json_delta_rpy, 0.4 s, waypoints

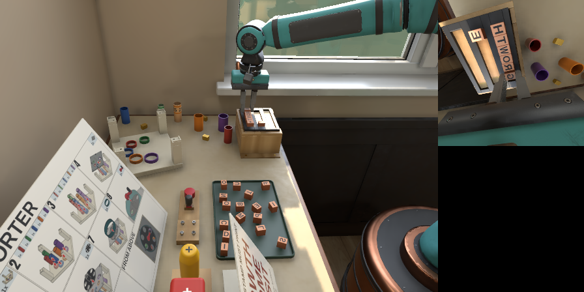R 707 -315 107, 0 -1 -100, 100 -1 0, 19. Camera 871 588 572, -7 -82 -56, -100 6 3

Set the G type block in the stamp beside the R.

{"arm": {"position": {"x": -0.1, "y": 1.2, "z": -4.0}, "rotation": {"roll": 0.0, "pitch": 0.2, "yaw": 0.0}, "grip": 0.00}}
